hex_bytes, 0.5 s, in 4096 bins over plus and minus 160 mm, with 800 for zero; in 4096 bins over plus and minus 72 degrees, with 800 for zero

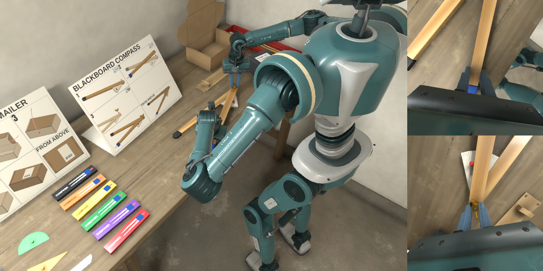R 139 927 1165, 0 100 -2, -100 0 -8, 17. L 42 949 854, 13 90 41, 95 0 -30, 22. Base. Camera 976, 0 74 68, 100 0 0

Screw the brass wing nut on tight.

8008018008037FAD58FFF7D4800868800800800FFF800800800
